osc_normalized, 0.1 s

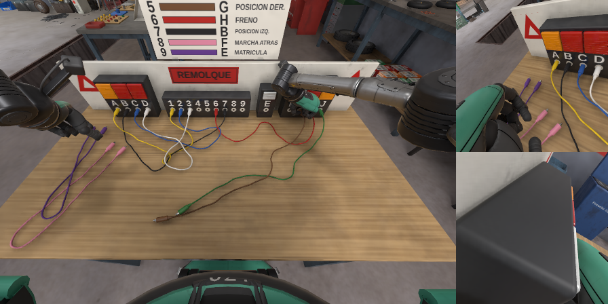R 638 -291 33, 18 -12 -98, -1 -99 12, 0, tips 17 35 106, 19 56 108, 6 45 63, -10 43 55, -22 42 50. L 435 355 140, 19 -16 -97, -63 -77 0, 13, tips 17 -27 107, 17 -66 108, 6 -44 74, -10 -40 66, -21 -39 60. Base. Head 0 46. Camera 126 0 452, 61 0 -79, 0 -100 0

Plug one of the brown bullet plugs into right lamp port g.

[0.009, -0.002, 0.002, 0.000, 0.000, 0.000, 1.00, 0.000, 0.000, 0.000, 0.000, 0.000, 0.000, 0.000, 0.000, 0.000, 0.000, 0.000, 0.000, 0.000, 0.000, 0.000, 0.000, 0.000, 0.000, 0.000, 0.000, 0.000, 0.73, 0.000, 0.000, 0.000, 0.000, 0.000, 0.000, 0.000, 0.000, 0.000, 0.000, 0.000, 0.000, 0.000, 0.000, 0.000, 0.000, 0.000, 0.000, 0.000, 0.000]
